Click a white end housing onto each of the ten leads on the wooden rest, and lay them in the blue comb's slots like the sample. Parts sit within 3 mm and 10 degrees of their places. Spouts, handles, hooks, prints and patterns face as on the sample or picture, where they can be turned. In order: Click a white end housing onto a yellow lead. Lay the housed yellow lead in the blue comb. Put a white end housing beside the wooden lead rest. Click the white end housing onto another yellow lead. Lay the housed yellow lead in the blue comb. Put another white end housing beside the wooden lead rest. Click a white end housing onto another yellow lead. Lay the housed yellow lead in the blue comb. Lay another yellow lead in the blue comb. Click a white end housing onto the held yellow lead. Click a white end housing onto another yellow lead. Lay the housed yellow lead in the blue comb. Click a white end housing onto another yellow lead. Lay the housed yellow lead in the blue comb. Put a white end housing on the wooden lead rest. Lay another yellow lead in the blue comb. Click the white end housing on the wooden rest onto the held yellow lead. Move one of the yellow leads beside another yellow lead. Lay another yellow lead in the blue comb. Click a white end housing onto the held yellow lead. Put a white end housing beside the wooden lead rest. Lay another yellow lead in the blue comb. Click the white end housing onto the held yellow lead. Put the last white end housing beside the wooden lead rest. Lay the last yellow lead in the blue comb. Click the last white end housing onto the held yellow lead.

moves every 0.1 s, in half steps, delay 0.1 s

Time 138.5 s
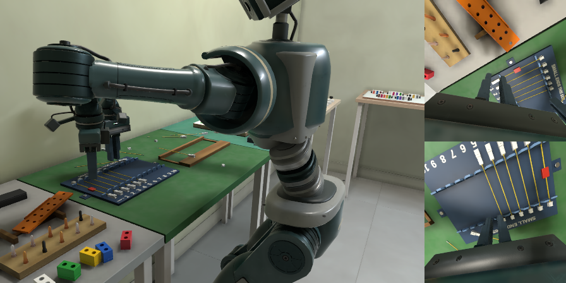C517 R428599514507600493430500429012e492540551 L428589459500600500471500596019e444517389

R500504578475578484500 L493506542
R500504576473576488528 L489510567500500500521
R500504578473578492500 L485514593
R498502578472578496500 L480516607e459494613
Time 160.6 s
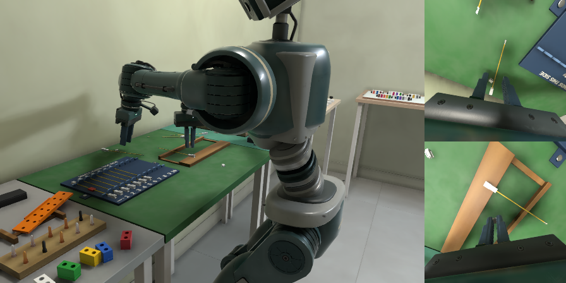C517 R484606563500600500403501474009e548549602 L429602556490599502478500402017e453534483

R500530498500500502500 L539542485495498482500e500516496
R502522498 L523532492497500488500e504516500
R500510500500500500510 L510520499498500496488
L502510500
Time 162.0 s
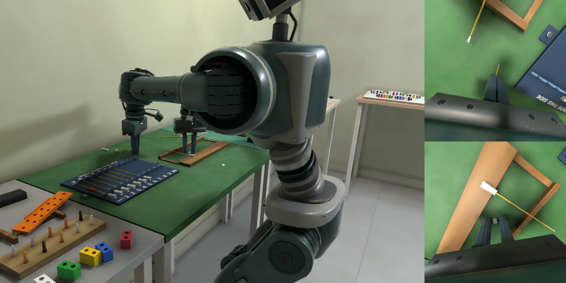C517 R484609562503599490404500473019e549551602 L435605554499600500479500402001e453536483

R502492500455500487500 L500450498500498500500
R500494498447500486500 L500452498500494500500
R498494498445500486500 L503460492500486500500
R498496498445500486500 L507474483500470500500
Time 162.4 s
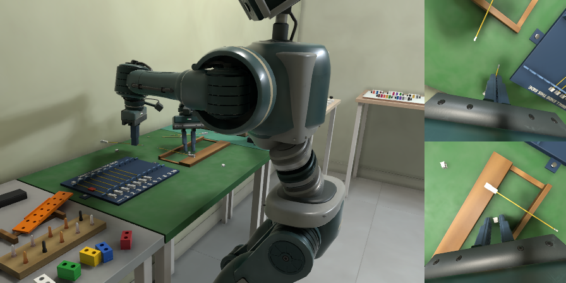C517 R484608562511590458404500474019e551553602 L435597553498600500483500401001e450531480

R498496498447500486500 L514488475500454498500
R500498498459500489500 L516496469500444498500e476482470
R500502500471500492500 L519498465500440498500e477482466
R502508500484500495500 L519498465500438500500e478486468
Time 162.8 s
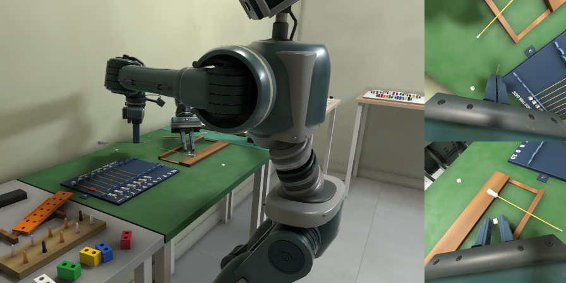C517 R484608562518570431403500474019e548557599 L439595546499600500527500404001e445527474

R500512500494500498500 L519500465500436500500e480488468
L517496467500436498500e482484469
R500504498500500500481 L519498465500438498500
L517498465500436498500
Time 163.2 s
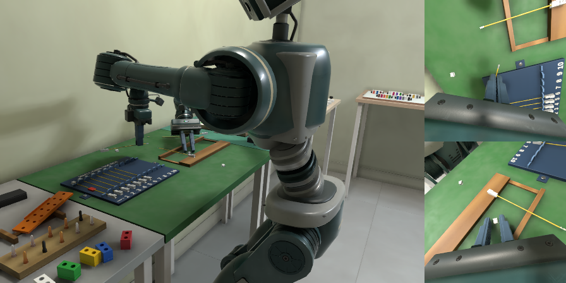C517 R484608562519569430403500474015e548558599 L442594539499600500566500425001e441524467

L519498465500438498500
L517498465500438500500
L516498469500440500500e490486475
L515498481500450500500e495486486
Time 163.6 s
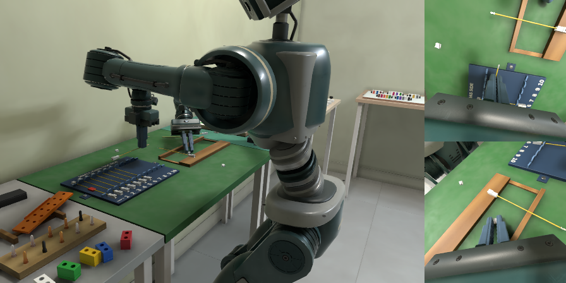C517 R484608562519569430403500474009e548558599 L446594533499600500590501456001e438522461

R500498500 L514498495500462498500e500490498
R500480500 L513500509500478498500
R500456500 L509500519500490500500
R498438498 L505498516
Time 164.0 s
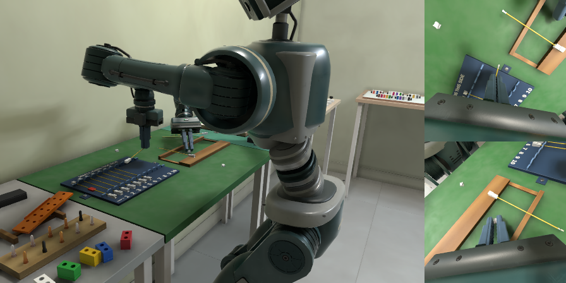C517 R484604562519569430403500474009e548556600 L448594534500600500597500474001e439521462

R492436495500504500500 L503500510
R471454488500518500500
R448476476500532500500
R423492462500546500500
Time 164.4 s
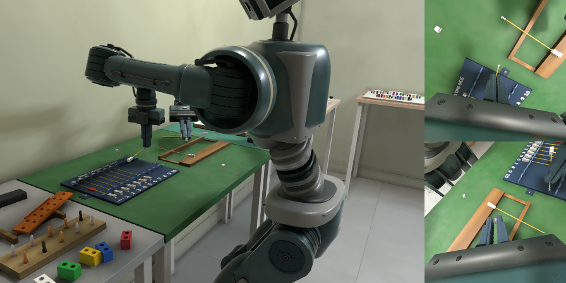C517 R476594558507569428401500490009e547554600 L449594535500600500597500474001e439522463

R409498457500554500500
R413500455500552500500
R431500459500542500500
R455502460500524500500e484500495
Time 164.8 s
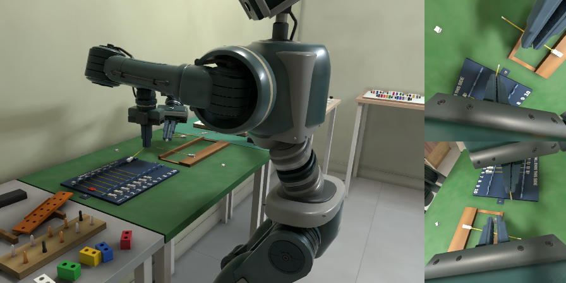C517 R461594550485570430402500521009e543556598 L449594535500600500597500474001e439522463

R475502466500512500500
R490500477
R497500490
R500500498
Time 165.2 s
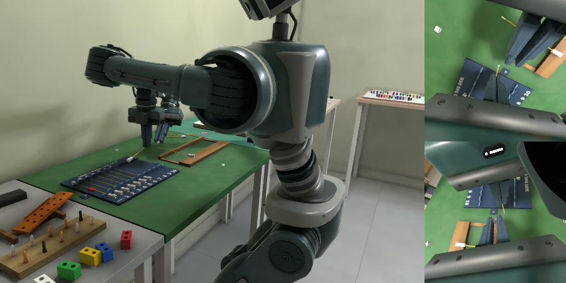C517 R457594545482570431403500526009e541556598 L449594535500600500597500474001e439522463

hold
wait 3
L504500498
L510500497
L518498495
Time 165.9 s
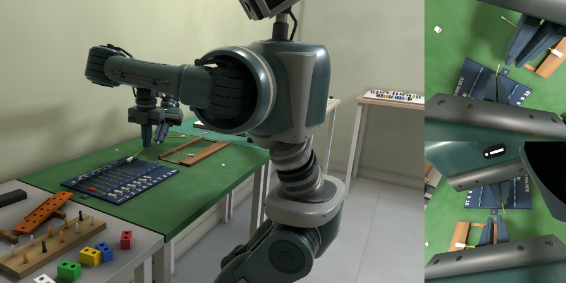C517 R457594545482570431403500526009e541556598 L449594535500600500597500474001e439521463

L524498496
L524498500
L518498505
L509500509500502500500
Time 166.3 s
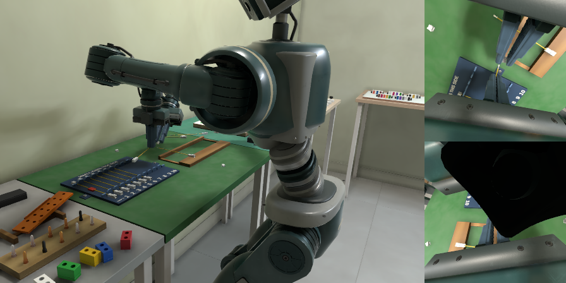C517 R457594545482570431403500526009e541556598 L454593535500600500597501474001e440521464

L503500508
L502500506
hold
hold
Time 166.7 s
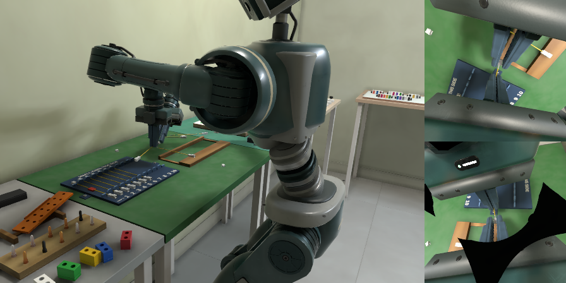C517 R457594545482570431403500526009e541556598 L454593536500600500596500473001e440521465

hold
L502500504
L502500506
R498500496 L503500510
R498500494498500502500 L503500514
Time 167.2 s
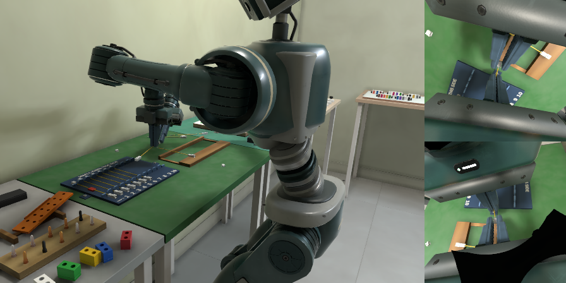C517 R457594545482570431403500526009e541556598 L455593537500600500596500473001e441522466

R499500492 L505498514502500498500
R499498486 L507496517504500498500
R499498482496498500500 L507496515506500498500
R500498480 L507496517
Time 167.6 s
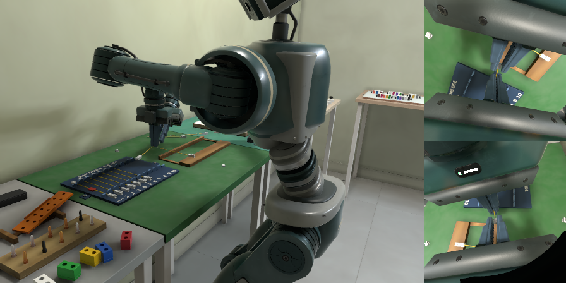C517 R457594546481570431404500526009e542555598 L455593538500600499596500474001e441522467

R498498480
hold
R499498482 L505498510
R499500486496498502500 L503498508504500498500
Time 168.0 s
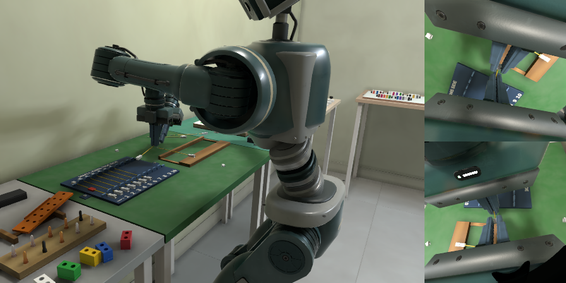C517 R458594546481570431403500526009e541555598 L455593538500600499596500474001e441522467

R499500492 L502498504
R500500498498498500500 L500500498502500500500
R500502500 L498500496
R500502502 L498500496500500500500
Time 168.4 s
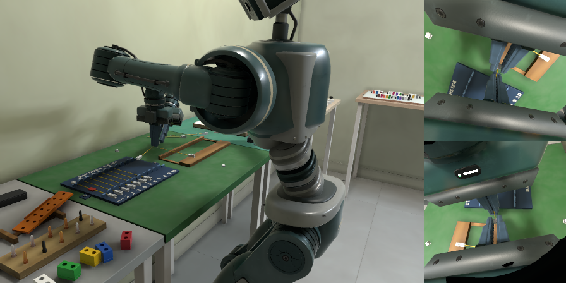C517 R457594545482569430403500525009e541556598 L455593538500600500596500474001e441522467

R500502504502500500500
hold
hold
R500500504500502500510
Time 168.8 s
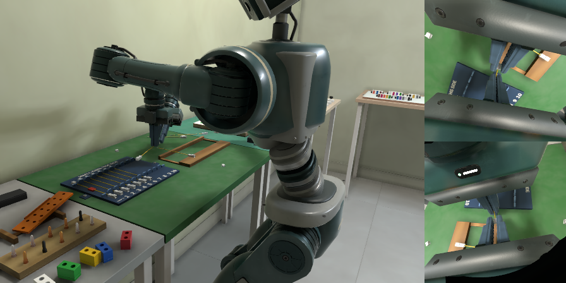C517 R457594545482569430403500525009e541556598 L455593538500600500596500474001e441522466

hold
hold
hold
R502500502
R502500506
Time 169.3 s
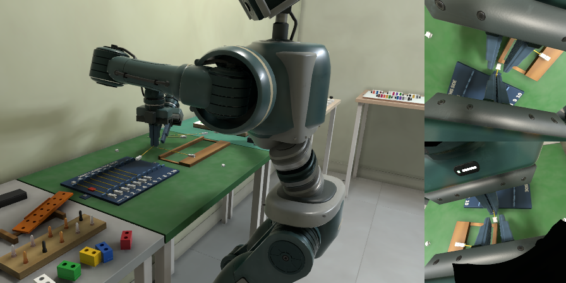C517 R458594546481569431403500526019e542556598 L455593538500600500596500474001e441522466

R503500512
R506502527502500500500 L496500498500496500500
R509502543504504498500 L492502493500490500500
R510504557510518497500 L485502487500476500500e495494490
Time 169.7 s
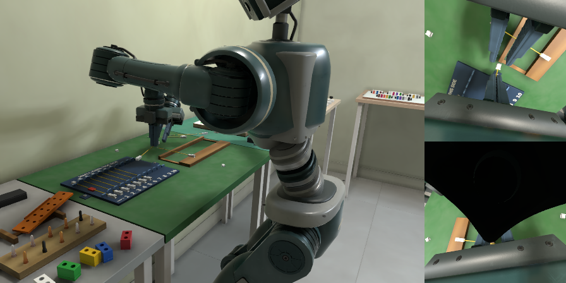C517 R459594551481571432404500527019e544555599 L454593537500600500597500477001e440522466

R507506567519532493521 L478504478500460500500e491490481
R504510579527546488500 L470504472500448500500
R501514588531558482500 L464506467500442500500
R503516596532564476500 L461506465500438500500
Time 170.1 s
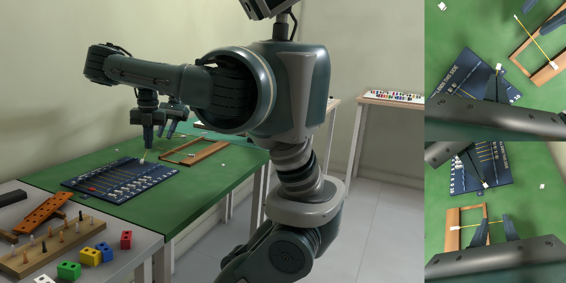C517 R460597570468585458420500560040e551549603 L447594531500600500599500517001e438521460

R503514596530564472500 L463506465500438500500
R502514598527564468500 L463506463500436500500e489490465
R500514598523564468500 L463508465500436500500
R502514598519564465500 L462506467500438502500
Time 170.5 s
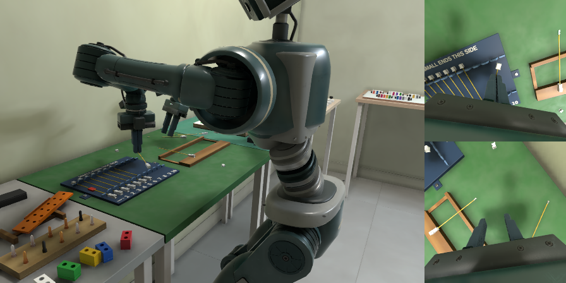C517 R460599588474595485451501587040e549544604 L440596524500600500584500555001e435520453

R503516594515562463500 L464506467500440500500
R502514584511556465500 L466504469500444500500
R501510570506548470500 L472506474500454500500
R501506544504530480500 L483504483500470500500
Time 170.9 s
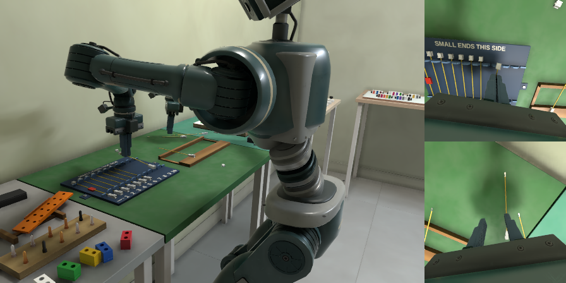C517 R461602607495600499491500600040e538542601 L433597518500600500555500583001e434520446

R500504520501514490500 L493502491500486500500
R499502508
R500500502
L500500500500500500500
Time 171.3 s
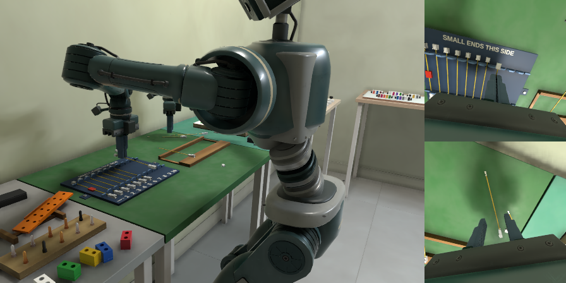C517 R461602609500600500497500600040e535542599 L432597517500600500550500587001e433520445

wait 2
R500504500500500500473
R500508502
R500518502
R500526502500502500500
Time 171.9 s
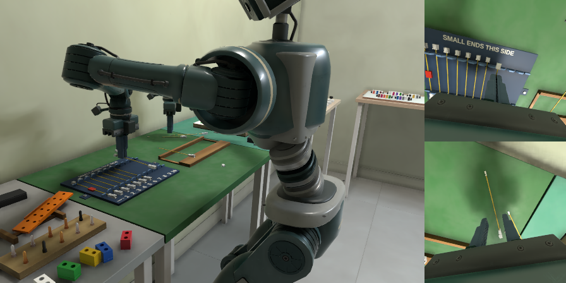C517 R461603610500600500497500600023e535543599 L432597517500600500550500587001e433520445

R500532502
R500532500
R500524500
R500512500500500500488
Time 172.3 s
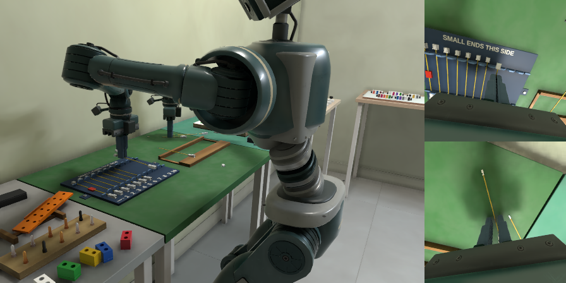C517 R461610610500600500498500600012e535545599 L432597517500600500550500587001e433520445

R500508502
hold
hold
R501508492
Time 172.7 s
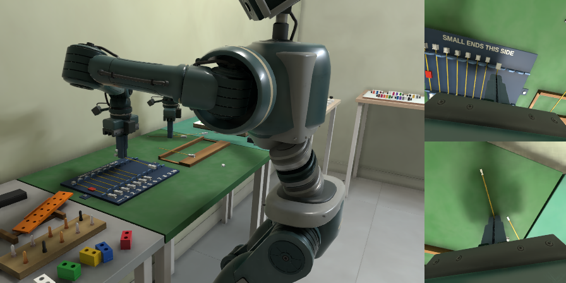C517 R461610611500600501498499600001e535545599 L432597517500600500550500587001e433520445

hold
hold
R501506492
R500502494
R500480494
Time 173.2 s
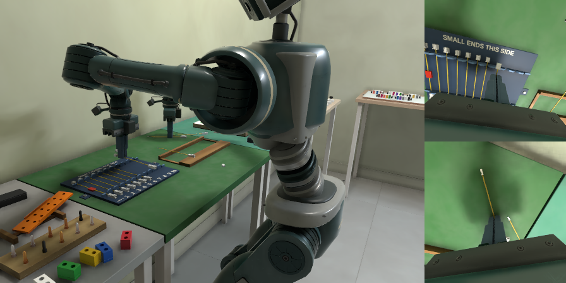C517 R461609610500600500498500600001e535545599 L432597517500600500550500587001e433520445

R500454496
R500434496500500500500
R497434488
R491458463
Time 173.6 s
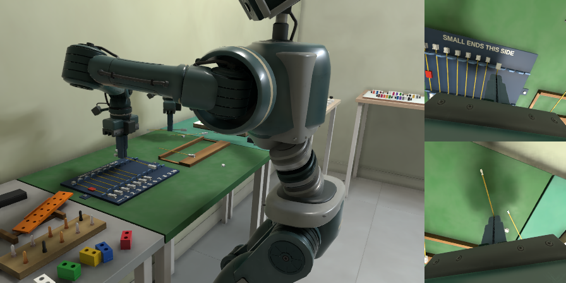C517 R461597608500600500498500600001e535540600 L432597517500600500550500587001e433520445

R485482435
R481500408500502500500
R476506390500510500500
R473508380500528500500
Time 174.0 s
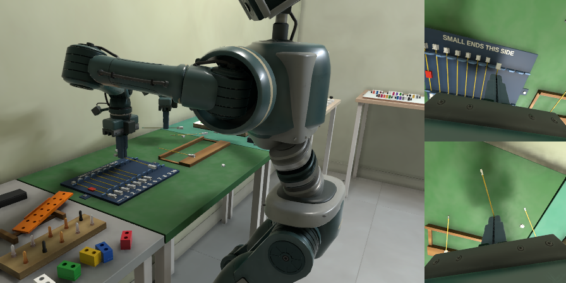C517 R457597591500600500501500600001e532541598 L432597517500600500550500587001e433520445

R473508378500550500500
R475508384498572498500e450508468
R475508388498588498500
R479504412500594500500
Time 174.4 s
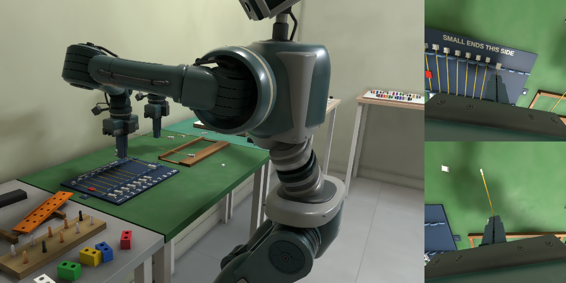C517 R450598564500600500553500585001e522543591 L432597517500600500550500587001e433520445

R487504437500596500500
R492502467498598500500
R497500488498594500500
R500500498500586500500
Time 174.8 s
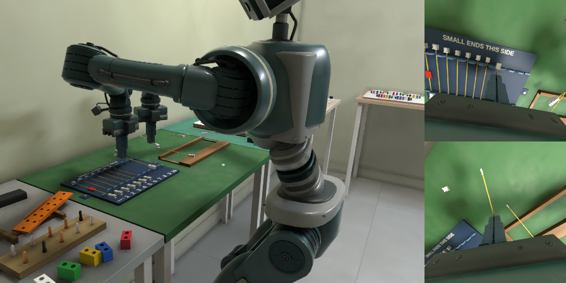C517 R449599557500600500592500539001e518546588 L432597517500600500550500587001e433520445

R500500500500572500500
R500500500500550500500
R500500500500528500500
R500500500
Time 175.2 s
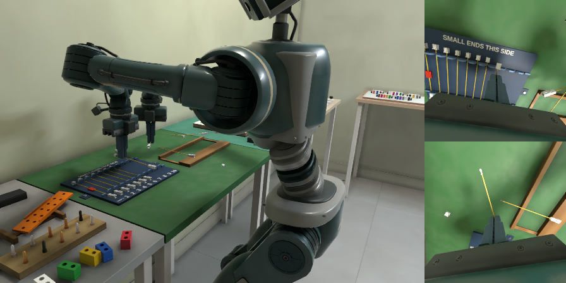C517 R449599557499600500600501501001e518547588 L432597517500600500550500587001e433520445

hold
hold
R500504500 L500502500
R500510500 L500508500
R500526500 L500520500500498500500
